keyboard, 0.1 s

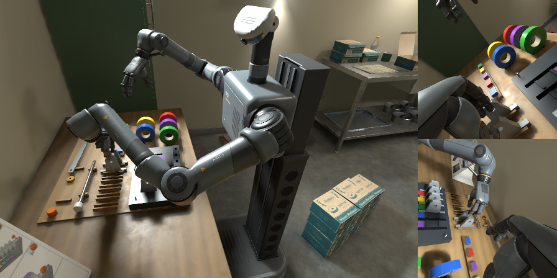R -300 411 979, 0 100 0, -58 0 -81, 96, tips 17 -13 122, 29 106 123, 6 107 125, -13 41 67. L -371 560 718, -1 100 3, 17 3 -99, 27, tips 17 -25 124, 25 -68 125, 6 -68 125, -13 -40 67. Base. Camera 673, 1 56 83, 100 -2 0

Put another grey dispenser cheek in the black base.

L> f6 x12 index 0 1 -1 middle 0 1 -1
